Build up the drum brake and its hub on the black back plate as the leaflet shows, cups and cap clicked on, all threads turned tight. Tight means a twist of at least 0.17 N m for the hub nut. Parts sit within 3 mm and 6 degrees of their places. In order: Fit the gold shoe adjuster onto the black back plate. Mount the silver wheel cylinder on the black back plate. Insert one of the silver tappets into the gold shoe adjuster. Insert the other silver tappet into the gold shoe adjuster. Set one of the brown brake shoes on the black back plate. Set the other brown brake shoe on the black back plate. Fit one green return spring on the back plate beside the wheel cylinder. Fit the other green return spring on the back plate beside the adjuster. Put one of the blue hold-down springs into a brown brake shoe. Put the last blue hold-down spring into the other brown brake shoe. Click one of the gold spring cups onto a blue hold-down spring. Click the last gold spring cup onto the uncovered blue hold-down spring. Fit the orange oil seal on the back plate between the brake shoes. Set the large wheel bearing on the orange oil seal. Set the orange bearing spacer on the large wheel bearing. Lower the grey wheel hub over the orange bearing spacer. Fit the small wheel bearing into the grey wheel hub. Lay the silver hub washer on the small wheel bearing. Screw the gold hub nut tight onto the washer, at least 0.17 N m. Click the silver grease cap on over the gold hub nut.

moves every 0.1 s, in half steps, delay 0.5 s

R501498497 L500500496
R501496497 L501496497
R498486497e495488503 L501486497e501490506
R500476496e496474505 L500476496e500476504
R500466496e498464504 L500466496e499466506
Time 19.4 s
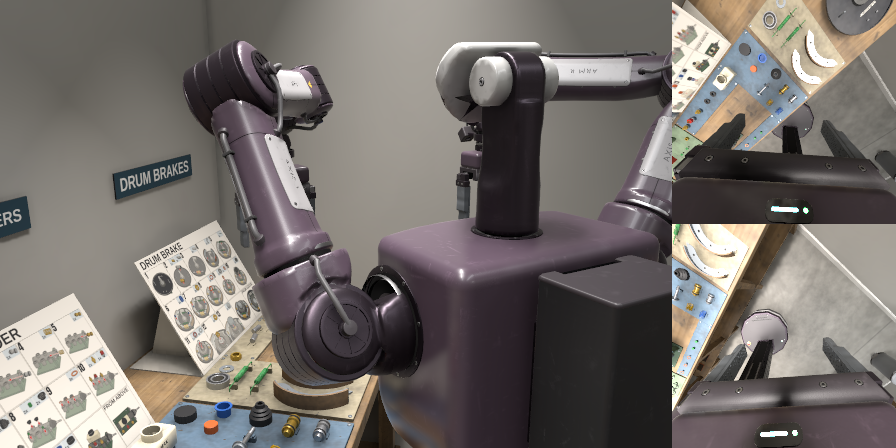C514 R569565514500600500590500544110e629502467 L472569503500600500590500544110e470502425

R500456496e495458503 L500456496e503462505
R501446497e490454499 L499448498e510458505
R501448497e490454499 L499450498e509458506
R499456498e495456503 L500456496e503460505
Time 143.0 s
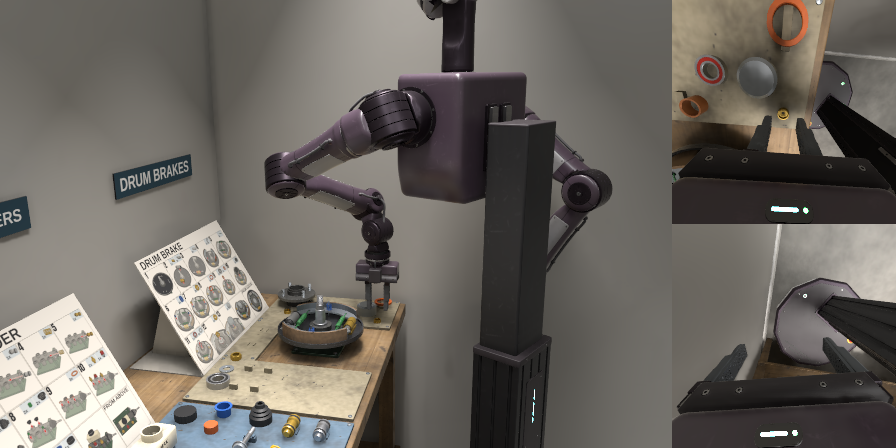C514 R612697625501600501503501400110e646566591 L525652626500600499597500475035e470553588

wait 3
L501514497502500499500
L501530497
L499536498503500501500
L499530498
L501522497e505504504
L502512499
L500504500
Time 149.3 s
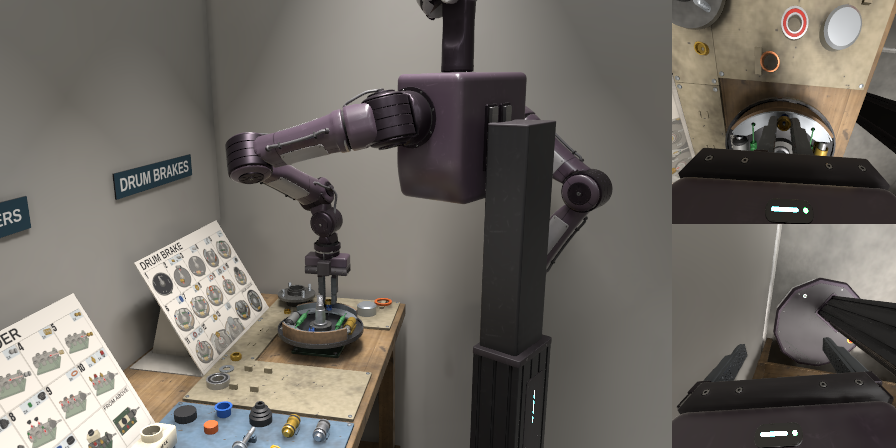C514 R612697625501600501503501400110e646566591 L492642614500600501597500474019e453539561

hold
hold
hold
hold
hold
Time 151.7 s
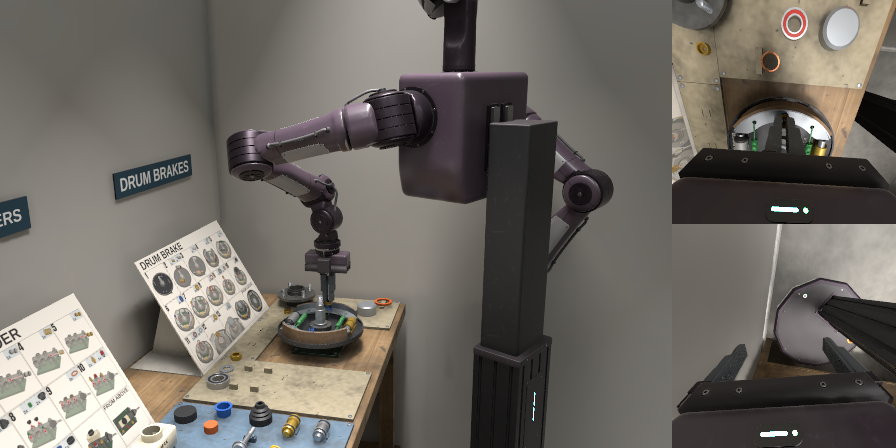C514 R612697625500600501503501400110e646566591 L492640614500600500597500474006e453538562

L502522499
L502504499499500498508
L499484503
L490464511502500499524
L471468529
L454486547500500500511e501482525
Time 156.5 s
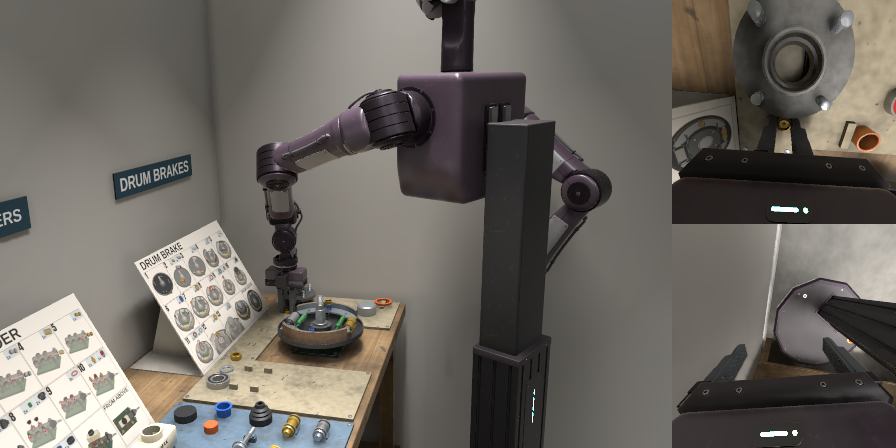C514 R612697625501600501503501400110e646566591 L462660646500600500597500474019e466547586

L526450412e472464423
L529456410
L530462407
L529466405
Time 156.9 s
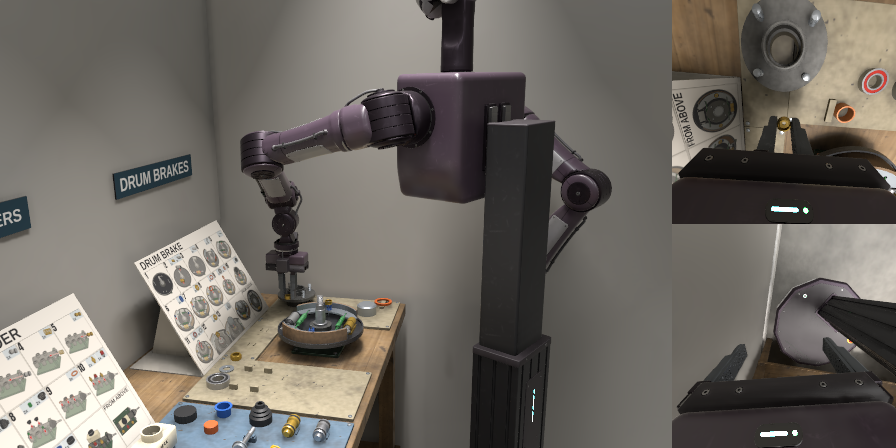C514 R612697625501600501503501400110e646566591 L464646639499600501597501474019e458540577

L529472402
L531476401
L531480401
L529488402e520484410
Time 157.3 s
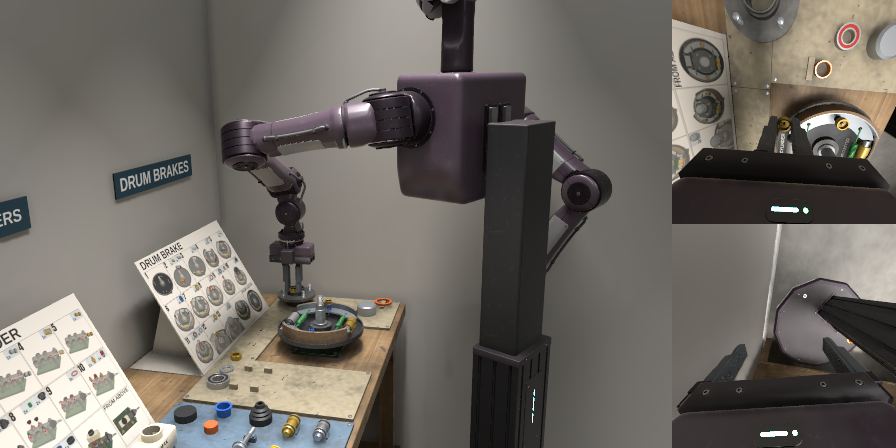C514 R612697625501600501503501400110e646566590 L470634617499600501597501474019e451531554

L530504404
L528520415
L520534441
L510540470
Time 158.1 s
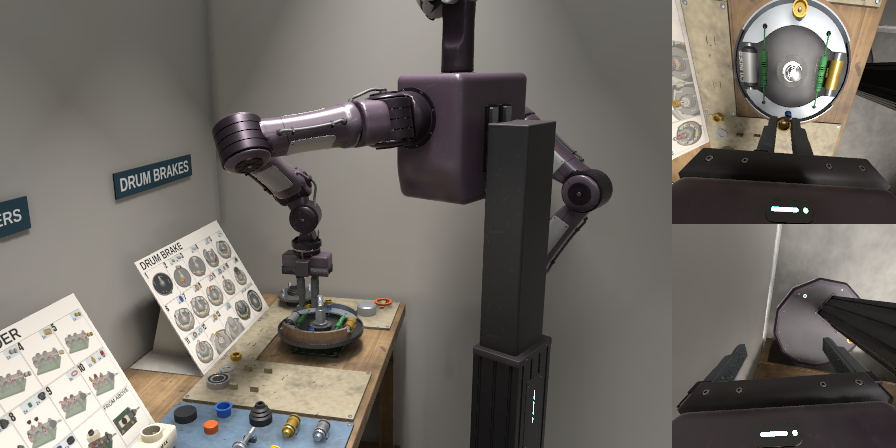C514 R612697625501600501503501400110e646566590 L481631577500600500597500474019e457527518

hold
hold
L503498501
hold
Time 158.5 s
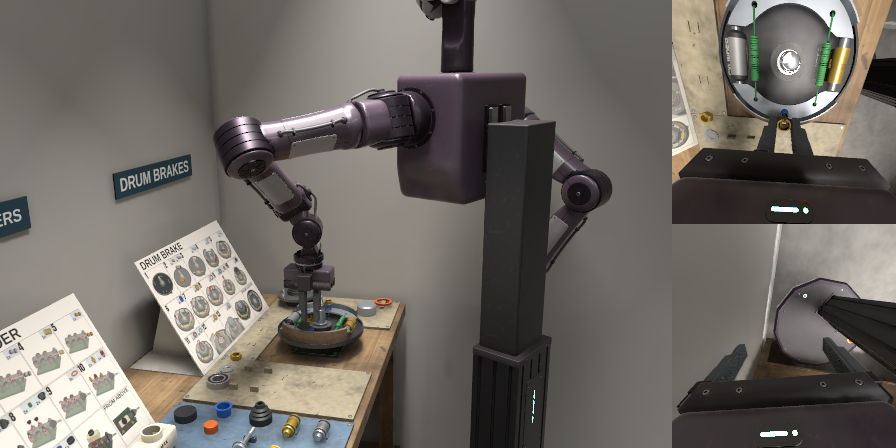C514 R612697625501600501503501400110e646566590 L482638575500600500597500474019e458529517

hold
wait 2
L503506501500498500500
L504514502
L506516501
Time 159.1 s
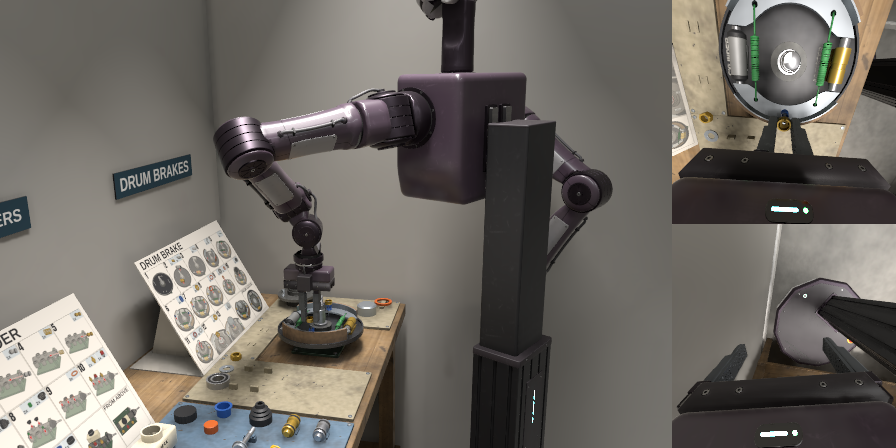C514 R612697625501600501503501400110e646566591 L482638575500600500597500474019e458529517

L504514502
L503510501
L503508501
hold
hold
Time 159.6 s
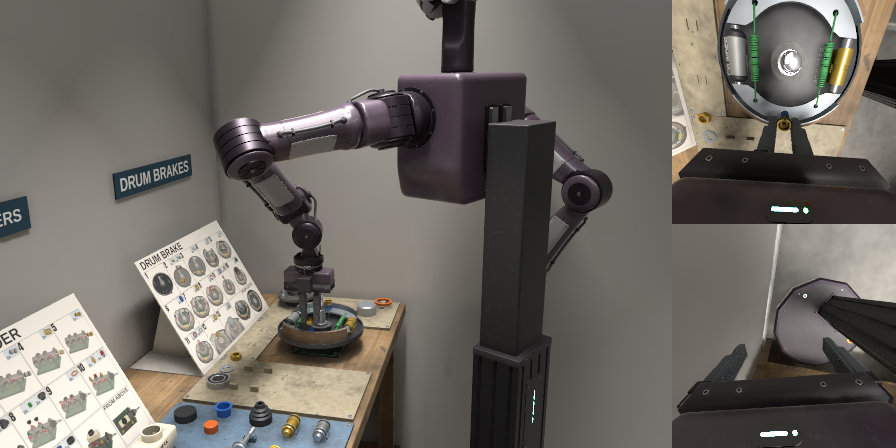C514 R612697625501600501503501400110e646566590 L482639576500600500597500475019e458530518

L503502501500500500510
L503502501500500500506
hold
hold
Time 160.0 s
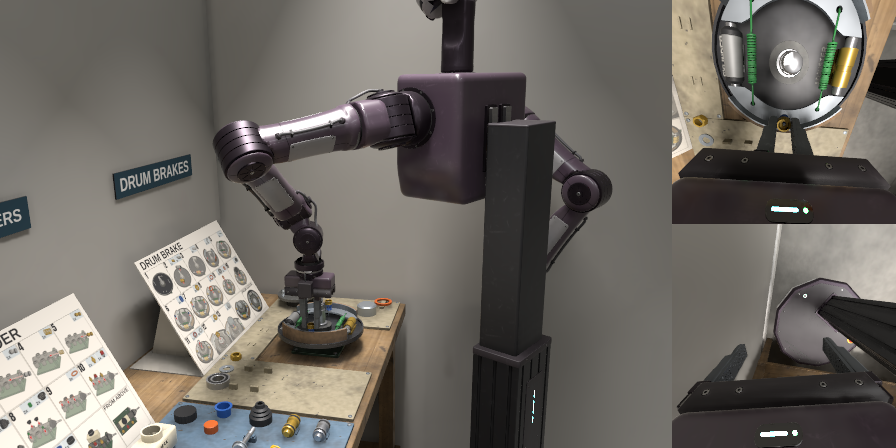C514 R612697625501600501503501400110e646566590 L482642576500600500597500475019e457531519

hold
hold
hold
hold
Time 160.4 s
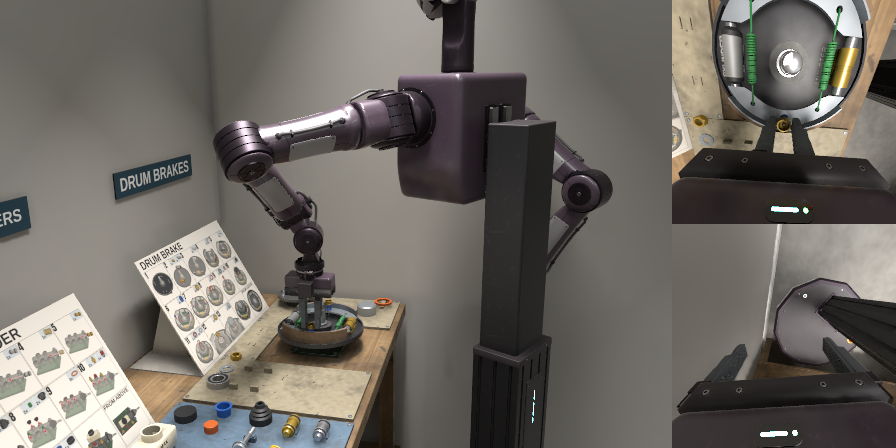C514 R612697625501600501503501400110e646566591 L482642576500600500597500475028e457531519

L502484499
L502474499500500500482
L503482501
L503494501
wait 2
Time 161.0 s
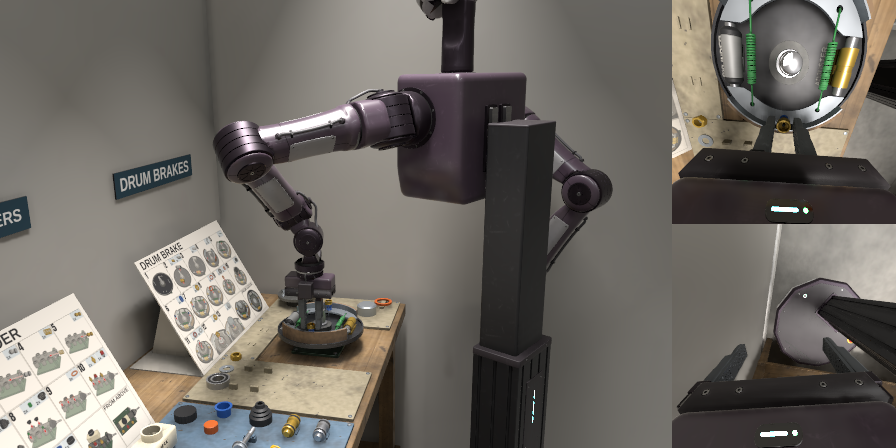C514 R612697625501600501503501400110e646566590 L482642576500600500597500475025e457531519

hold
hold
L502508499
L502516499
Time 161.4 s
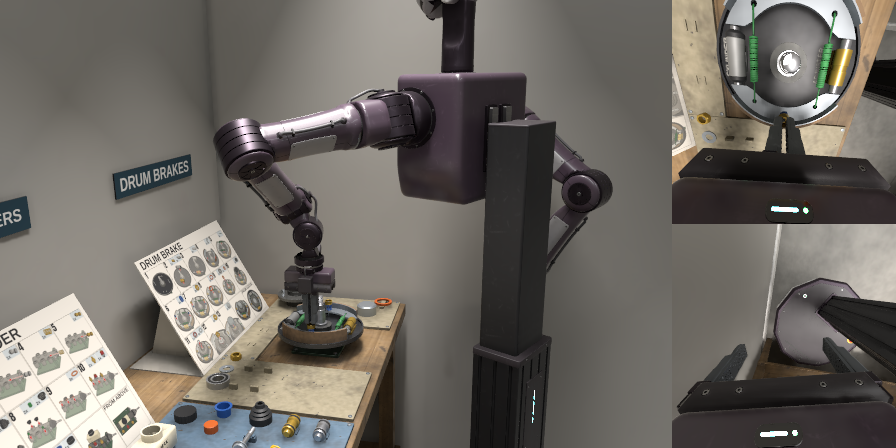C514 R612697625501600501503501400110e646566591 L482639576500600500597500475004e458530517

L503520501
L503526501
L503532501
L504536500
hold
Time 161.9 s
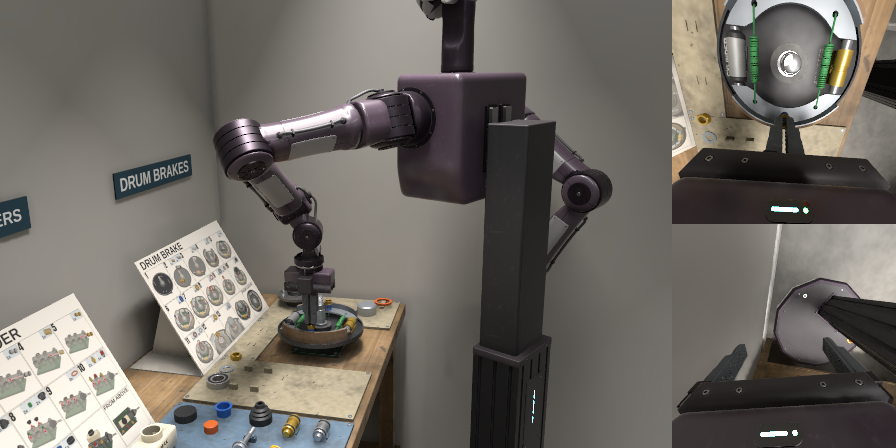C514 R612697625501600501503501400110e646566591 L482640576500600500597500475004e458530518

hold
hold
L504518500e496502509
L504498500499500498511
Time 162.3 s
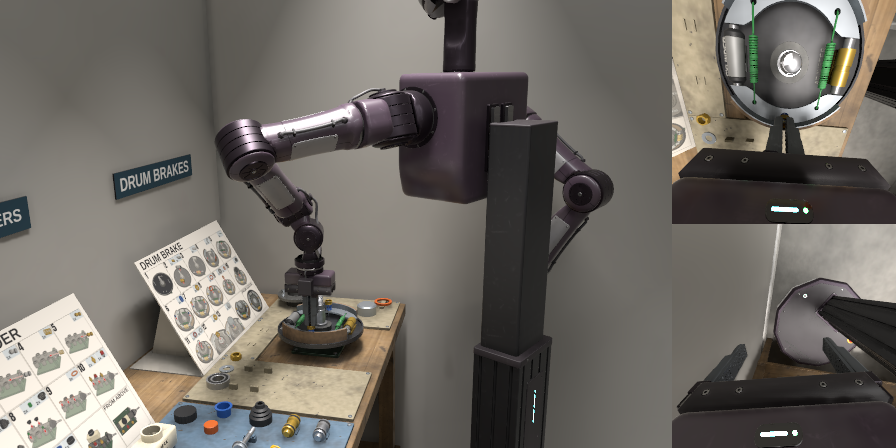C514 R612697625500600501503501400110e646566591 L482640576499600500597501475004e457530518

L505470504
L509442511502500499534
L526438535
L545452562502500499529
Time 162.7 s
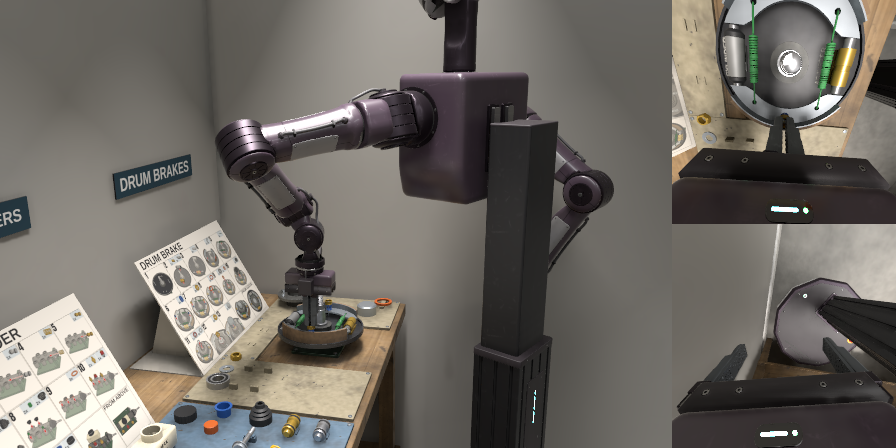C514 R612697625500600501503501400110e646566591 L482640576499600500597501475004e457531518

L553472583502500499500
L555490590502500499512e473516624
L555504590502500499500e483516630
L555510590503500501500
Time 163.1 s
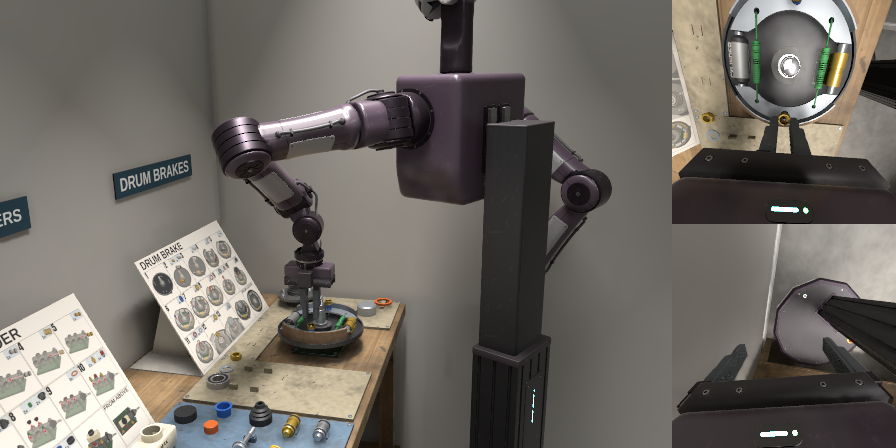C514 R612697625501600501503501400110e646566590 L483632578500600500597500475030e456528520

L557512589504500500500
L558514587
L557518585
L555520586503500501503e536524597
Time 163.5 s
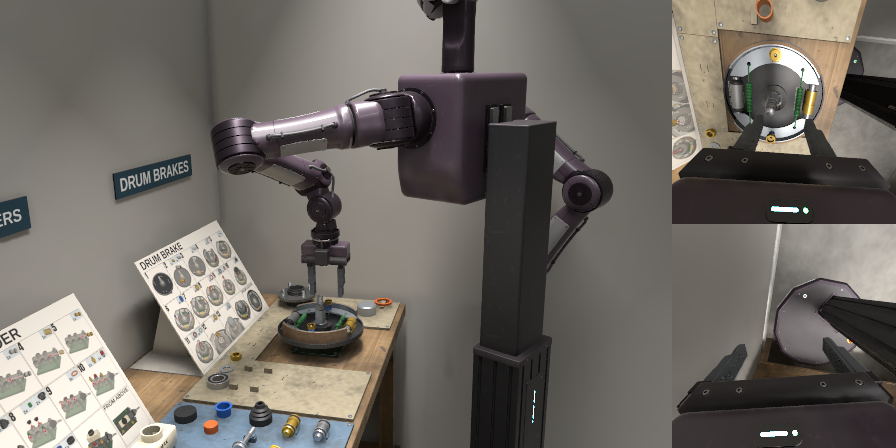C514 R612697625501600501503501400110e646566590 L493627593501600502597500475063e451530538

L555522586504500500500e543522589
L554526584e547522581
L554528584e554524577
L554530584504500500500e559526569
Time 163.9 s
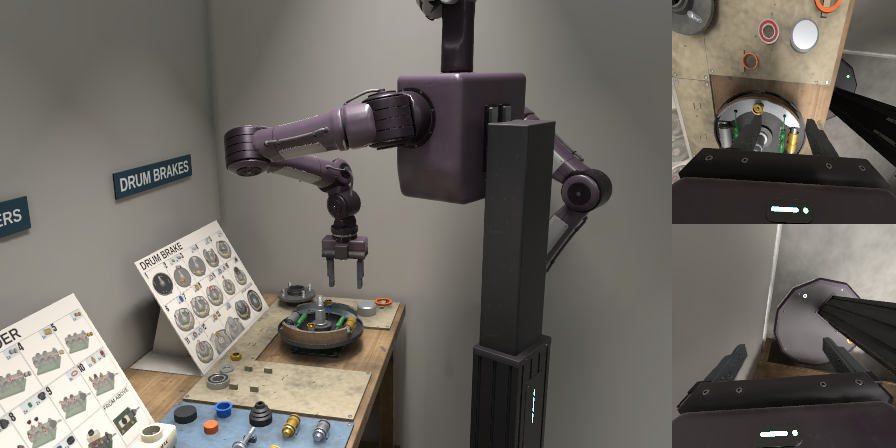C514 R612697625501600501503501400110e646566590 L505630614501600504597500475063e453536565

L552534581e561524561
L548536574504500500500e561522554
L534536556
L520534532
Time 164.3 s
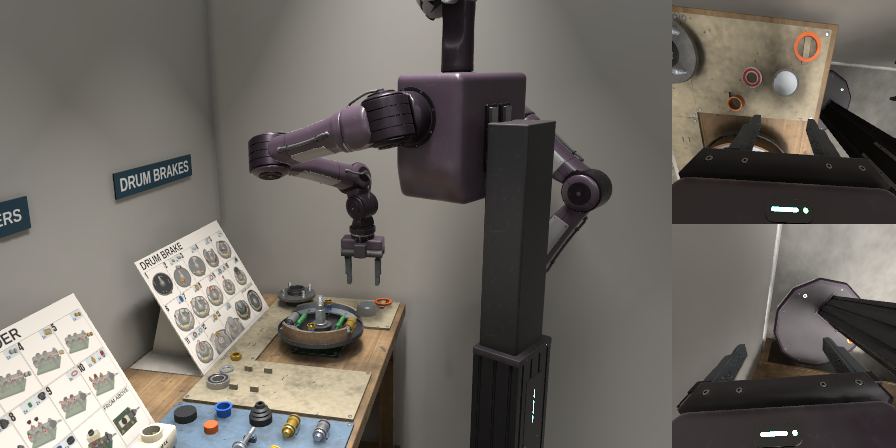C514 R612697625501600501503501400110e646566591 L518636633501600505597500475066e463542586

L508526514
L503516501503502498500
L499506498
hold
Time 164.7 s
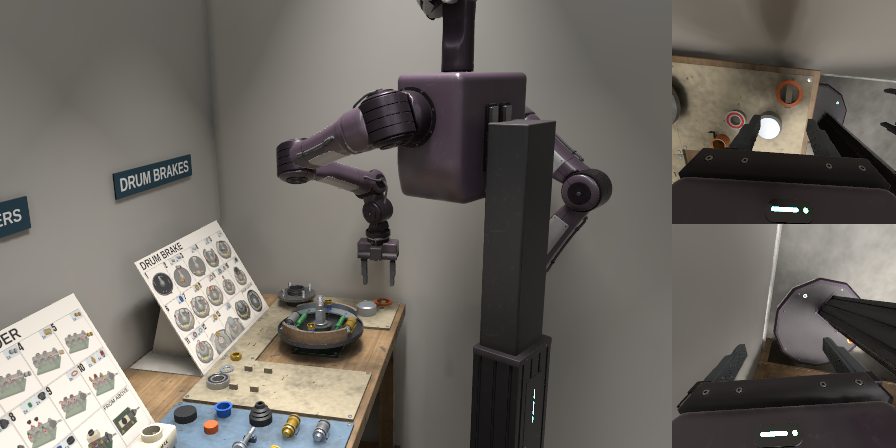C514 R612697625501600501503501400110e646566591 L529643651502600507597500475066e477547601

hold
hold
hold
hold
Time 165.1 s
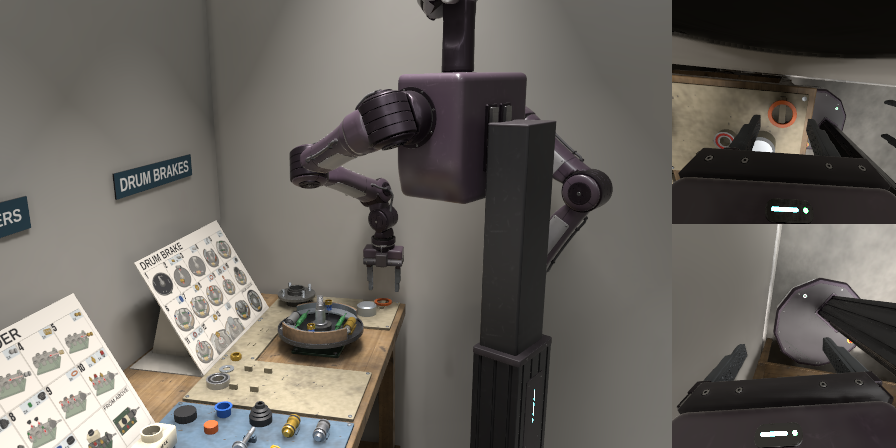C514 R612697625501600501503501400110e646566590 L532649656502600508597500475066e483550603

hold
hold
hold
L500500496
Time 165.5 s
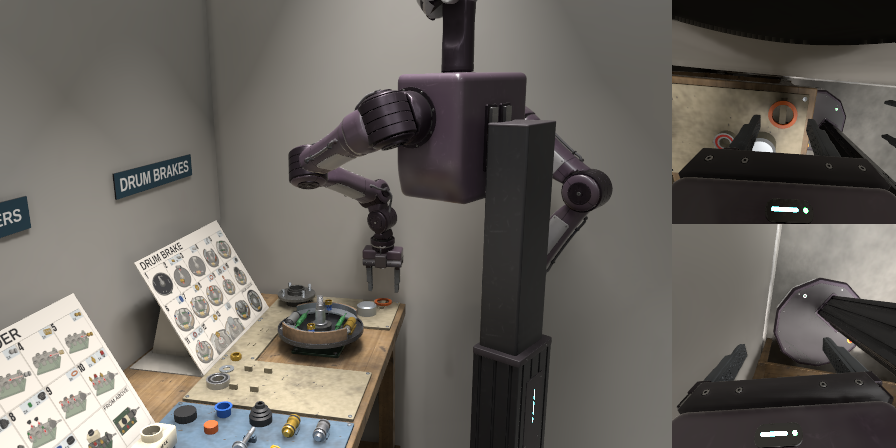C514 R612697625501600501503501400110e646566590 L532650657502600508597500475066e482550603

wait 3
L498514497
L498530497
L499534498
L499530498
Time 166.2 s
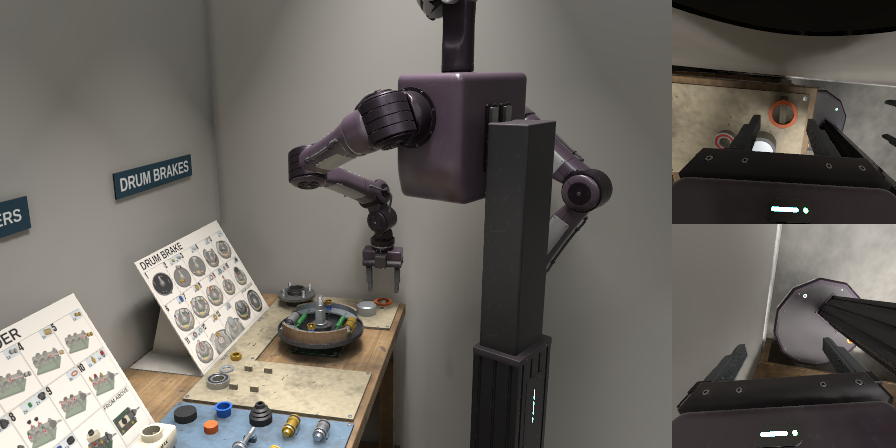C514 R612697625501600501503501400110e646566590 L532650656502600508597500475066e482550603

L499522498
L499512498
hold
L501500497
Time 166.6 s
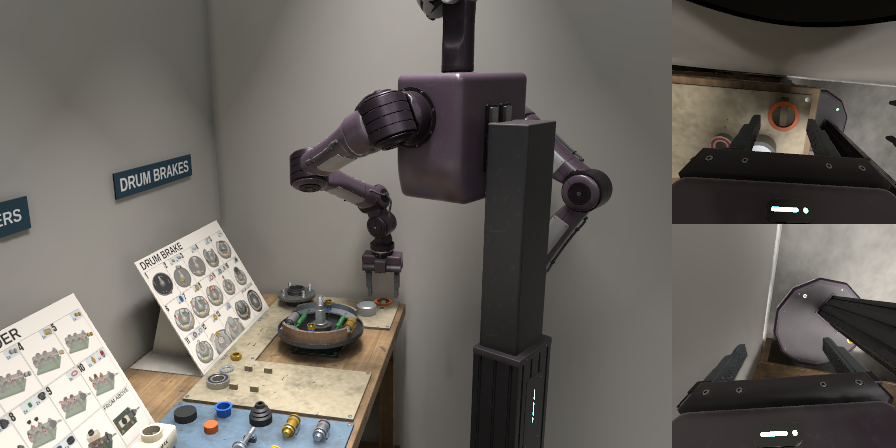C514 R612697625501600501503501400110e646566591 L532654656502600508597500475066e483552603

L501500497501500502474
hold
L501498497
hold
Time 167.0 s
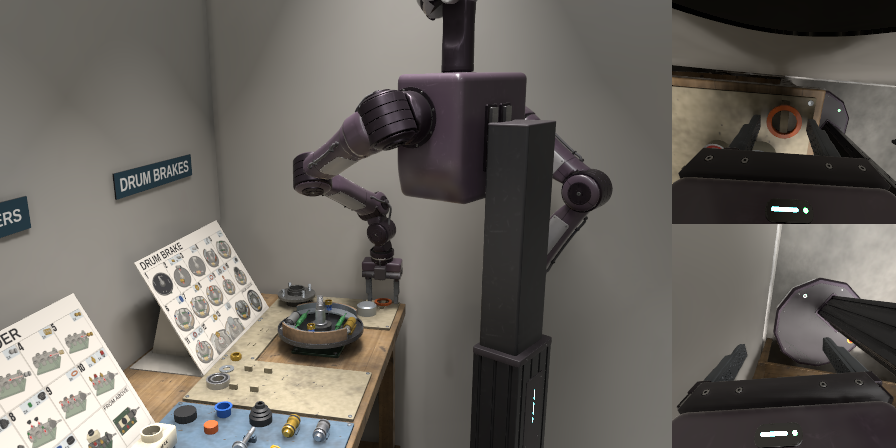C514 R612697625501600501503501400110e646566590 L532659656502600508597500475066e485555602

hold
hold
hold
hold
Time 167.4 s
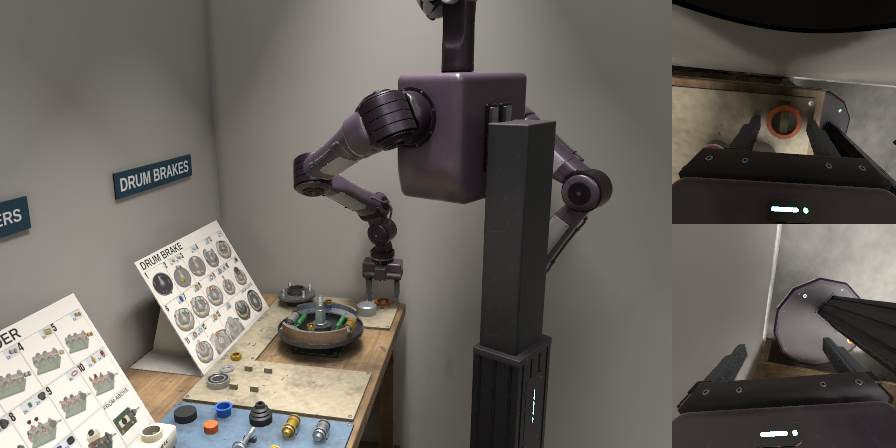C514 R612697625501600501503501400110e646566590 L532659656502600509597501475066e485555602

L499478498
L497456495
L490436483e468466494
L479424466e453456484
L463428448
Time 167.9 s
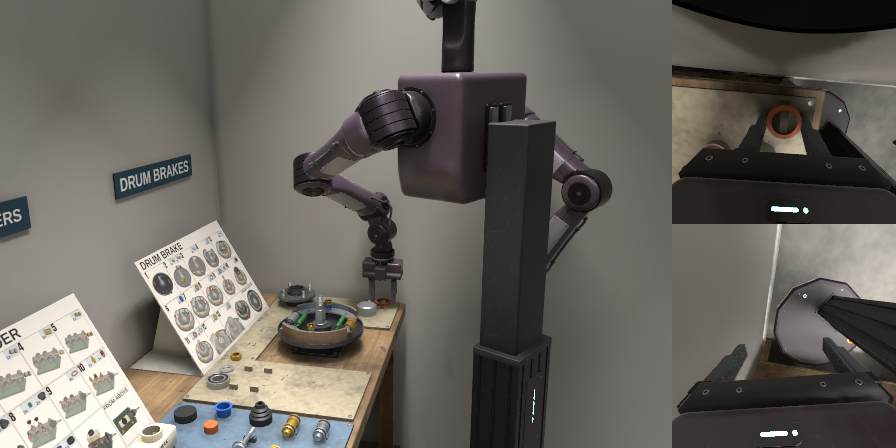C514 R612697625501600501503501400110e646566590 L532659656502600509597501475049e485555602

L454440432
L449452424
L446460423
L445466421
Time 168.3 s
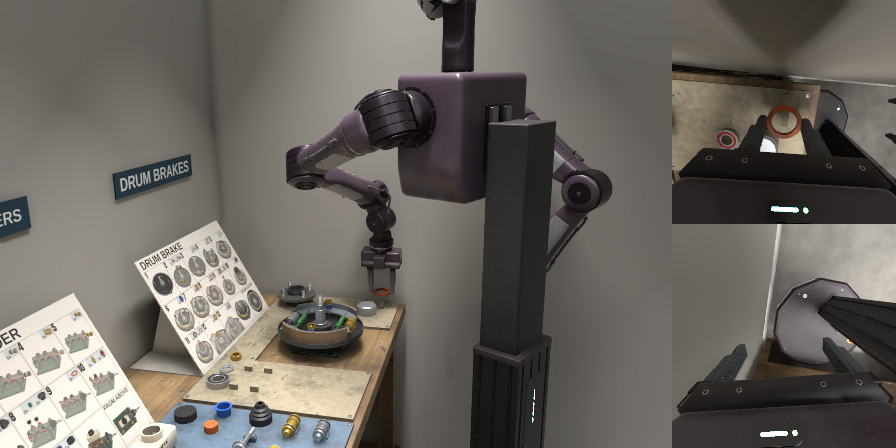C514 R612697625501600501503501400110e646566591 L529645653502600509597501475049e478548600

L444470420497500499500e452472417
L444474417e457470411
L444478417e464472403
L443482418e470472394
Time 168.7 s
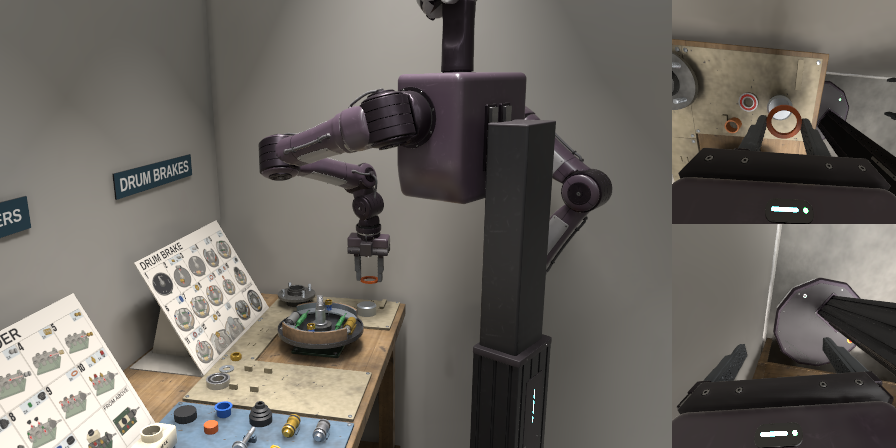C514 R612697625501600501503501400110e646566590 L518634637502600509597501475049e463541586

L442484416e480470388
L444486417
L446492420
L455504434
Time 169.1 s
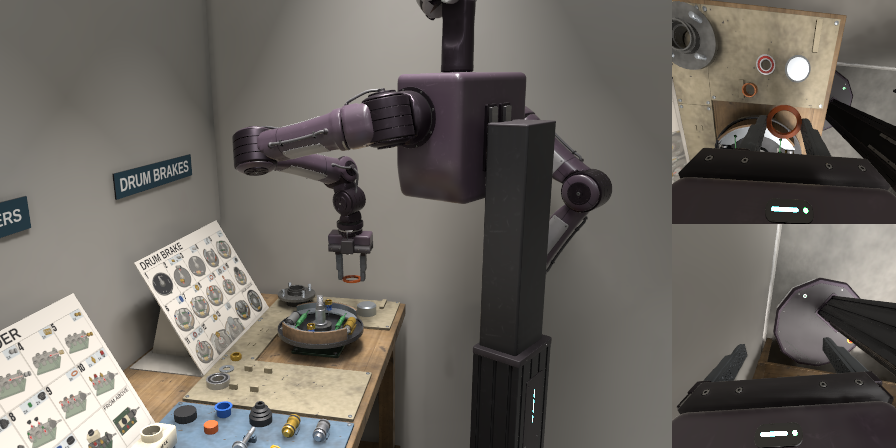C514 R612697625501600501503501400110e646566591 L507629622502600508597500474049e455537571

L466514453
L483526475
L496534493
L503528501
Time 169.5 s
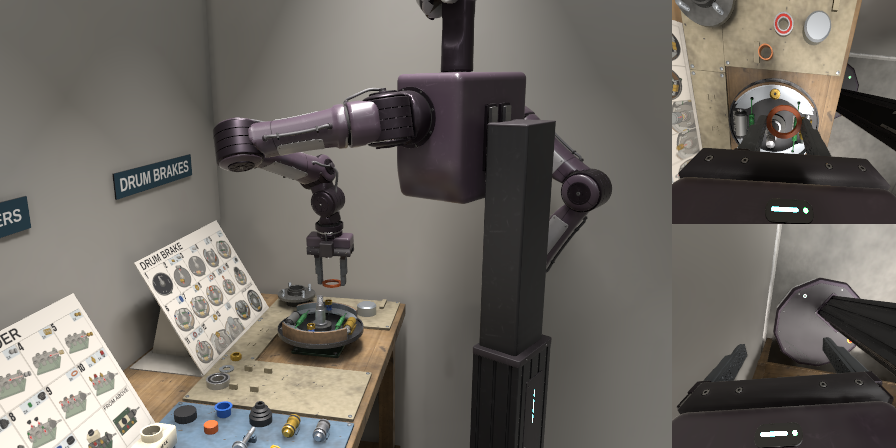C514 R612697625501600501503501400110e646566591 L493625603502600508597500474049e451530546

L503516501
L502506499
hold
hold
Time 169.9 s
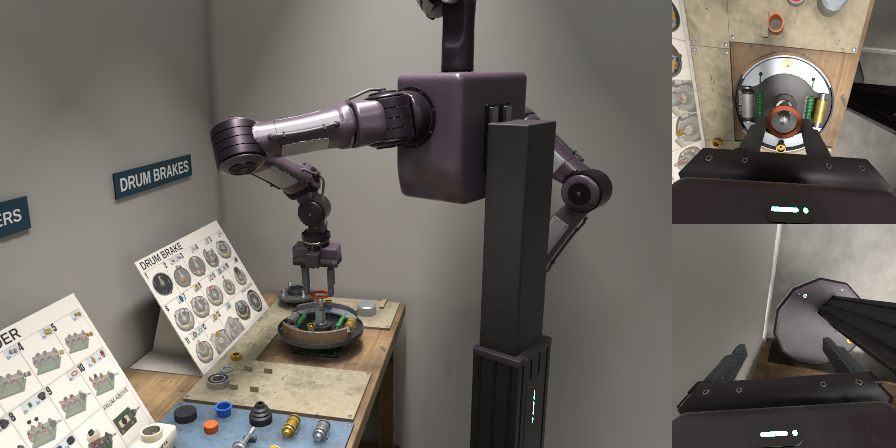C514 R612697625501600501503501400110e646566591 L487630594502600508597500475049e453529530

hold
L503500501
hold
L506500501
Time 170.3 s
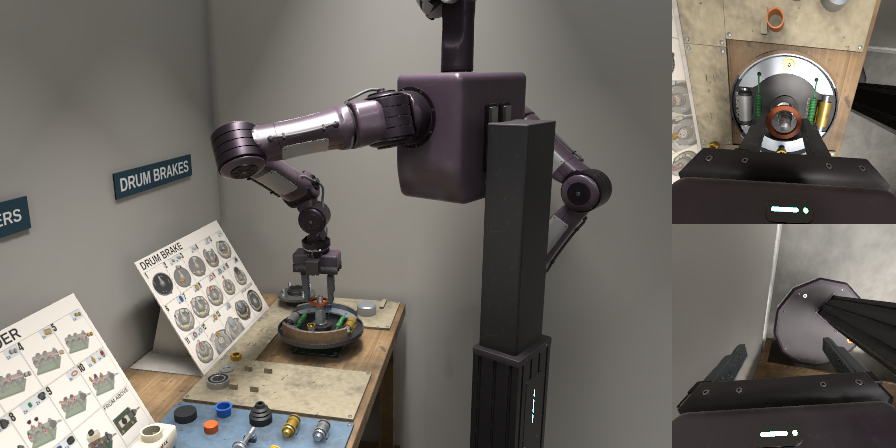C514 R612697625501600501503501400110e646566591 L487633595502600508597500474049e453531531

hold
hold
L503498501
hold
hold
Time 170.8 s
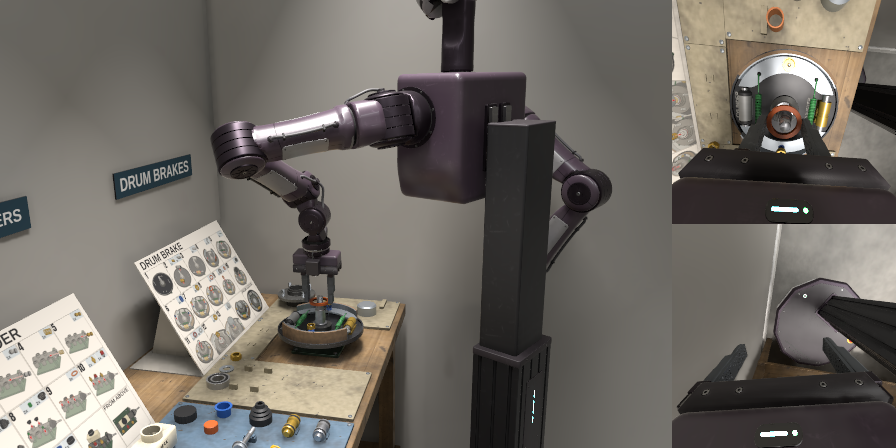C514 R612697625501600501503501400110e646566591 L487633595502600508597500475049e453531531

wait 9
L502514496
L502530496
L501544497e499514510
L500550500e498516513
L502540499e501516509
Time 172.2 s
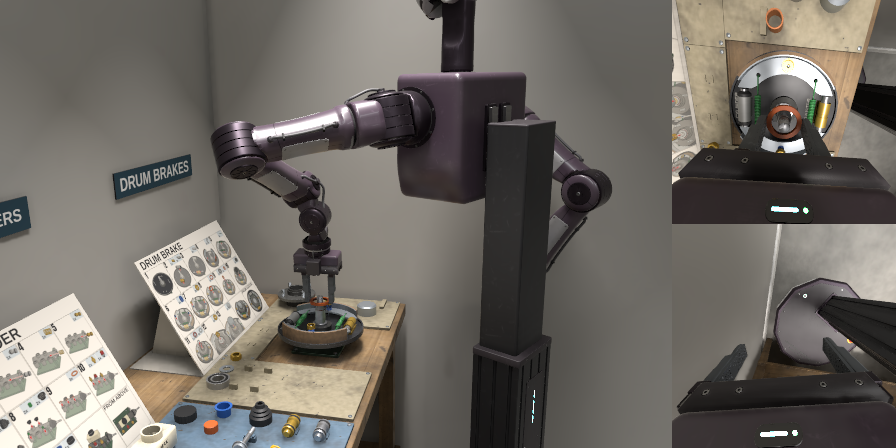C514 R612697625501600501503501400110e646566591 L487633595502600508597500475049e453532531

L504526500e500512504
L503518498e501510502
L502512499e499504503
hold
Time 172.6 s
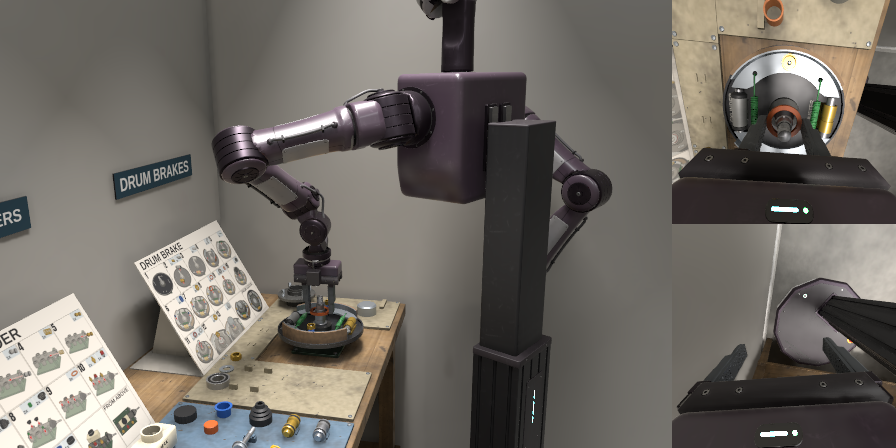C514 R612697625501600501503501400110e646566591 L487641595502600508597500474049e453534533

L503502501
hold
L503500501502500499500
hold
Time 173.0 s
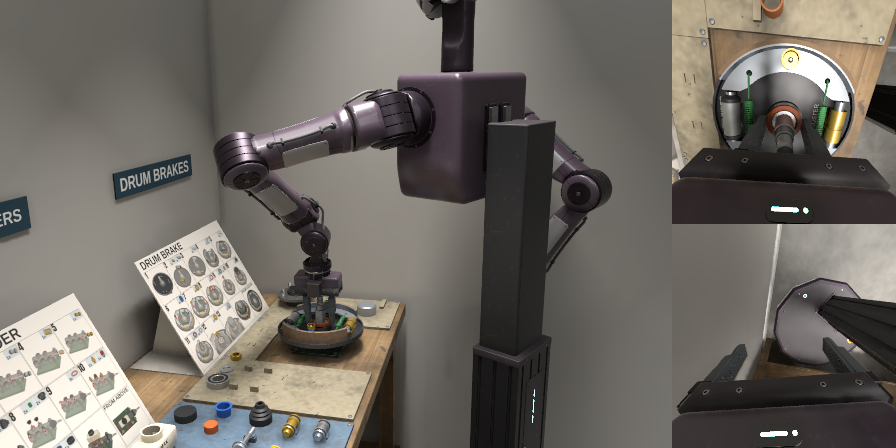C514 R612697625501600501503501400110e646566591 L487647595502600508597500475049e453537535

hold
L503500501500498500510
L503500501500498500508
hold
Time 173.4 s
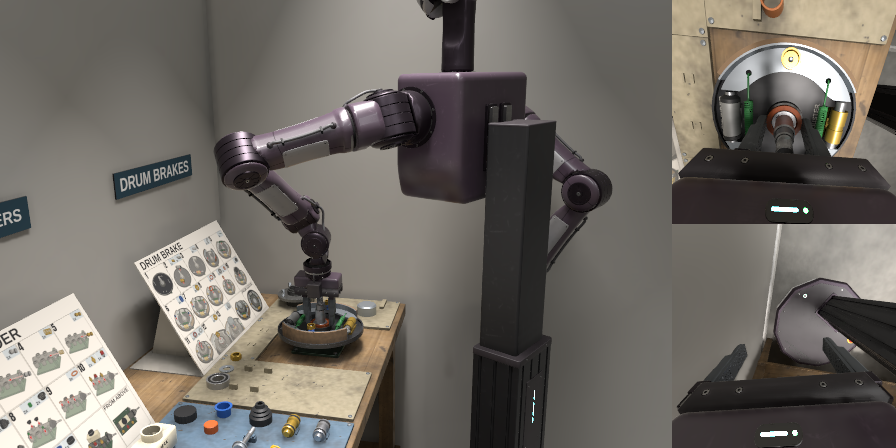C514 R612697625501600501503501400110e646566591 L487648595502600509597500475049e453537535

hold
L502500499
hold
hold
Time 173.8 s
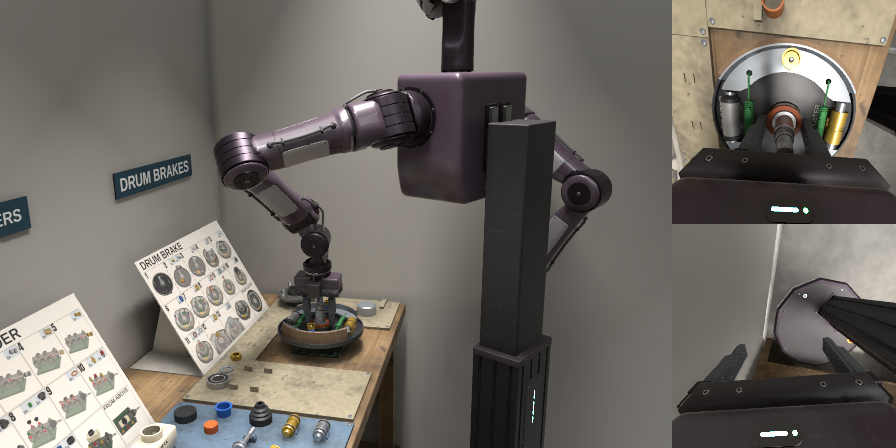C514 R612697625501600501503501400110e646566591 L487648595502600509597501475049e453537535

hold
hold
hold
L502478499
L502456499
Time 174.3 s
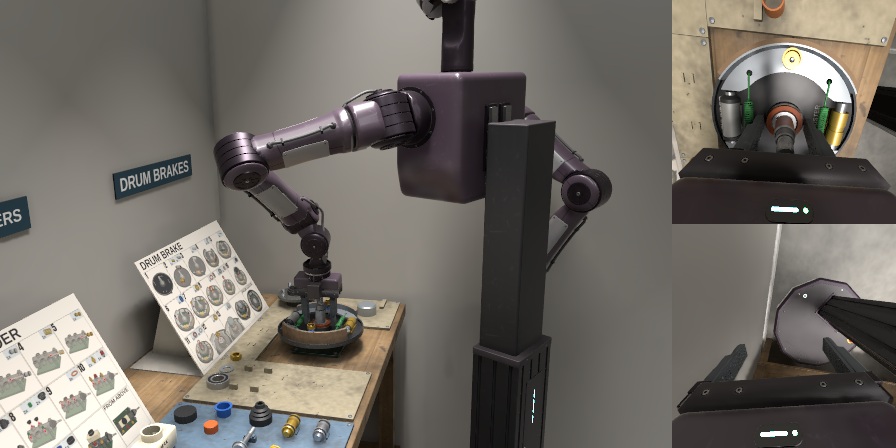C514 R612697625501600501503501400110e646566591 L487648595502600509597500475057e454537535

L503440501
L503430501
L502428499
L497434495497500499504
L479454478497496499500
L459476460497492499507e518474445
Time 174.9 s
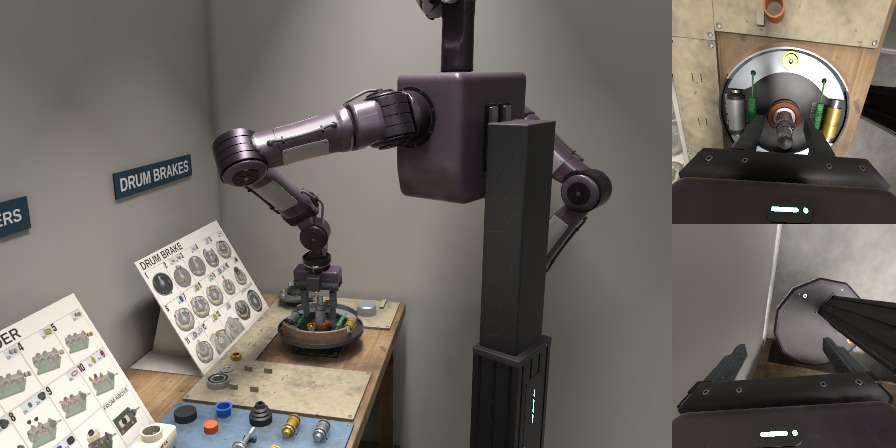C514 R612697625501600501503501400110e646566591 L487642595502600509597500475057e453535533

L442496444497490499500
L431508434496490500500
L427514430497492502500
L428518432498492501500
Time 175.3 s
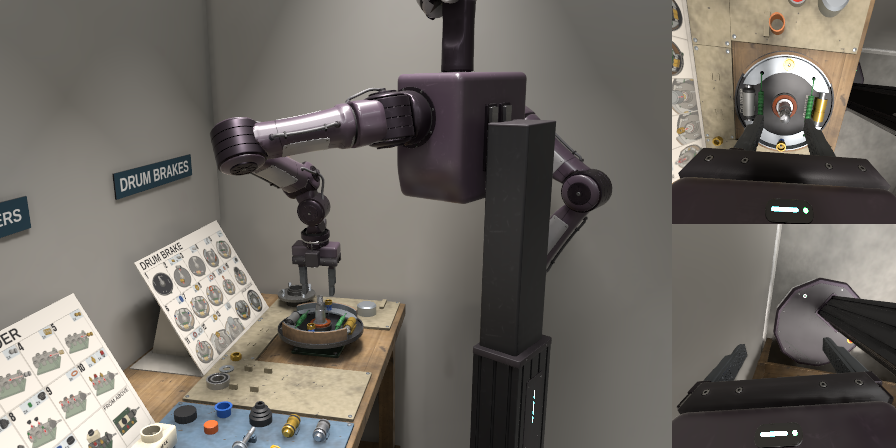C514 R612697625501600501503501400110e646566591 L485626593502600508597500477057e454528526

L429522433497492499500
L430524435497492502500
L430526435497492502500
L430526435497492502500
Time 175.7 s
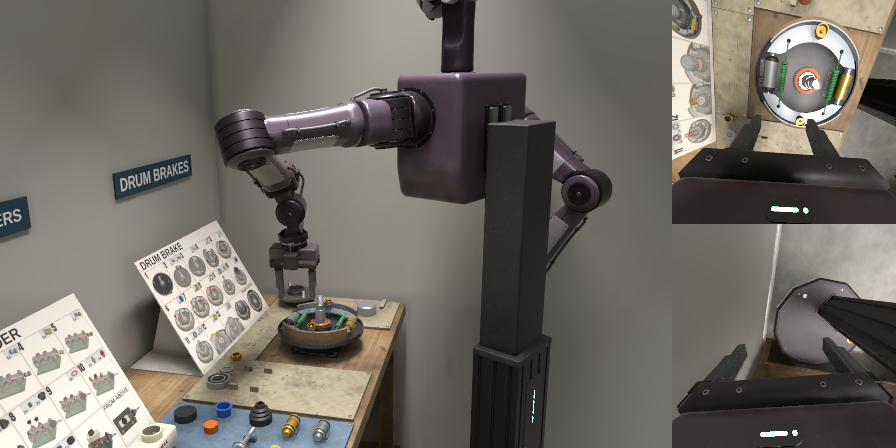C514 R612697625501600501503501400110e646566591 L472626581502600506599499483064e459525514

L430530435497490502500
L431536437497490502500
L436544441497492502500
L443548448498492501500
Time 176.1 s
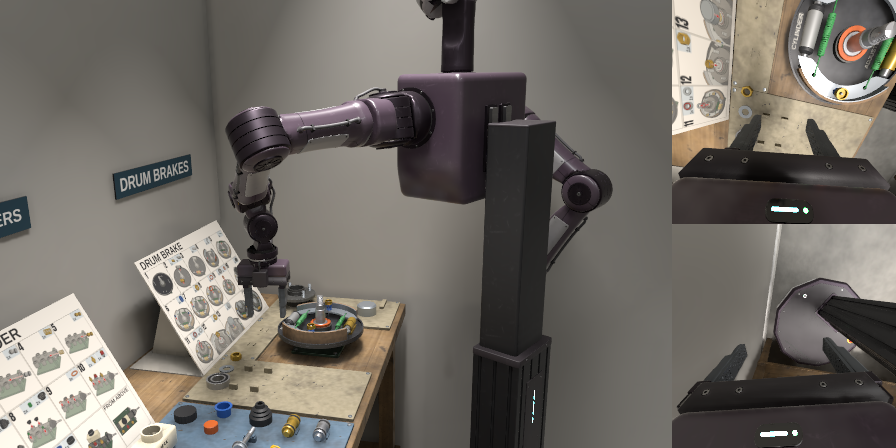C514 R612697625501600501503501400110e646566591 L456632566501600504599499489064e467524502

L462546465498492501500
L483540480
L496528493498498501500e485504518
L502516499
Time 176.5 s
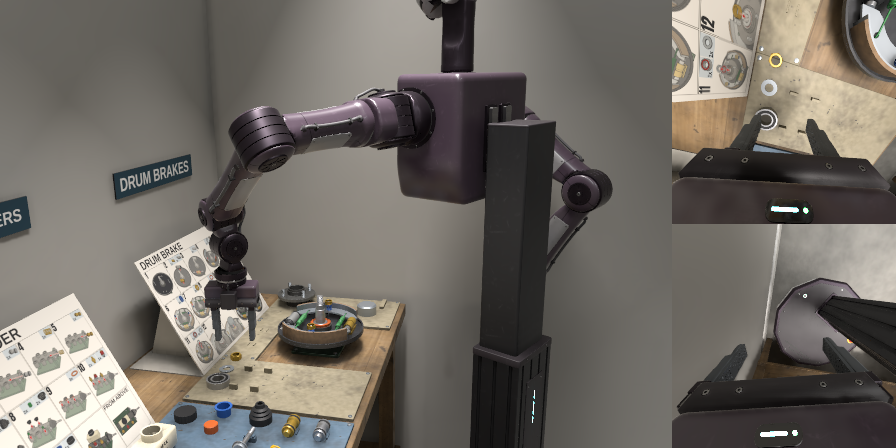C514 R612697625501600501503501400110e646566591 L438641550500600502600500497064e468524501

L501504502
hold
hold
hold
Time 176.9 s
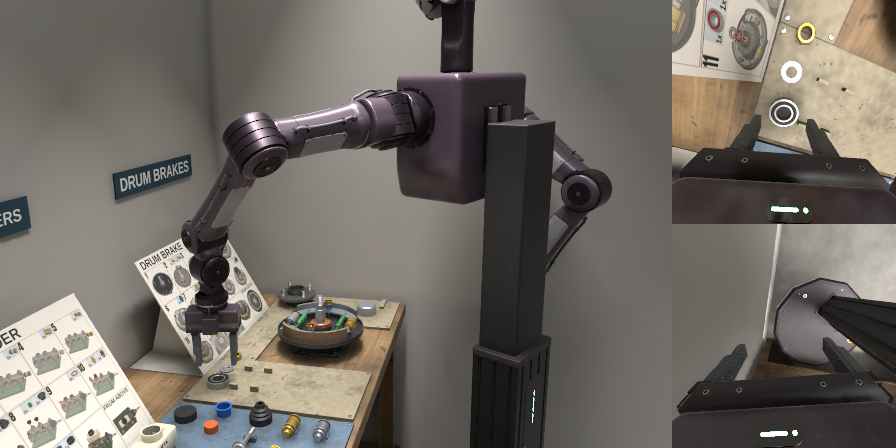C514 R612697625501600501503501400110e646566591 L432651544500600500600500500064e465526505

hold
hold
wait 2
L503516501
L503532501
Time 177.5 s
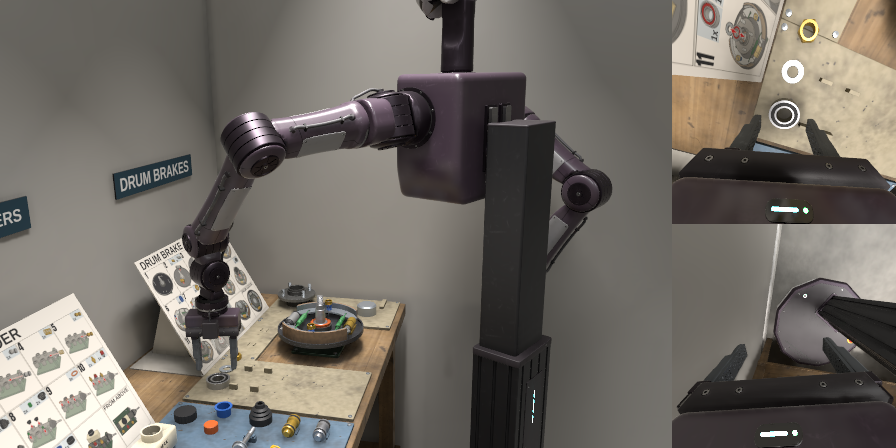C514 R612697625501600501503501400110e646566591 L432651545500600500600500501064e464526506

L503534501
L502530503
L503522501
L503510501
L502502499
L503500501
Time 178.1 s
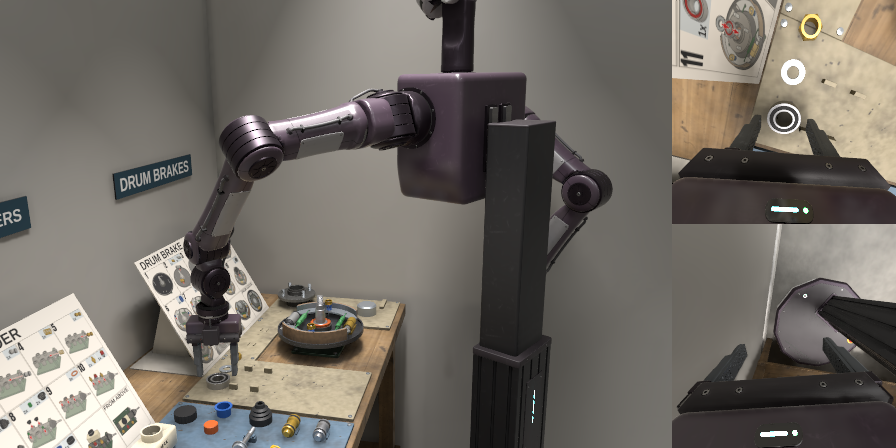C514 R612697625501600501503501400110e646566591 L432657545500600500600500500064e462529509

hold
L503498501500500500477
hold
hold
